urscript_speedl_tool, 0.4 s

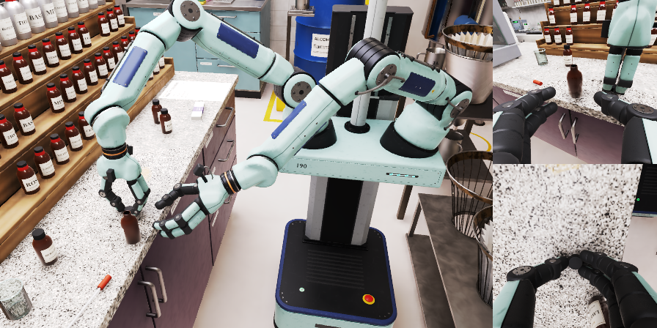R -340 700 825, -1 100 0, 98 1 -18, 17, tips 0 -22 176, 15 17 178, -15 17 178. L -219 655 736, -90 39 -19, -21 0 98, 66, tips 0 45 177, 15 -43 178, -15 -43 178. Camera 722, -1 56 83, 100 1 0

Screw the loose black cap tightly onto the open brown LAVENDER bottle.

speedl(in_tool([0.000, 0.000, -0.010, 0.00, 0.00, 0.00]), a=5) # right
rq_move(255) # right
set_thumb([0.000, 0.006, -0.002]) # right
set_index([0.000, -0.009, -0.002]) # right
set_middle([0.000, -0.008, -0.002]) # right
speedl(in_tool([0.000, 0.000, 0.011, 0.00, 0.03, 0.00]), a=5) # left
rq_move(146) # left
set_thumb([0.000, -0.006, 0.000]) # left
set_index([0.000, 0.005, 0.000]) # left
set_middle([0.000, 0.005, 0.000]) # left
